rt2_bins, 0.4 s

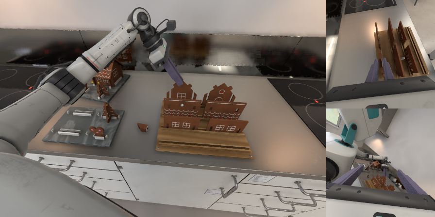R 234 -238 414, 36 93 -7, 88 -32 35, 128. L 613 181 140, 19 -54 -82, -94 -34 0, 17. Base. Head 25 44. Camera 144 35 455, 64 31 -70, 43 -90 0

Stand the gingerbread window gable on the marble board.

0 128 128 128 128 128 128 0 132 118 112 128 128 128 221 128 128 128 128 128
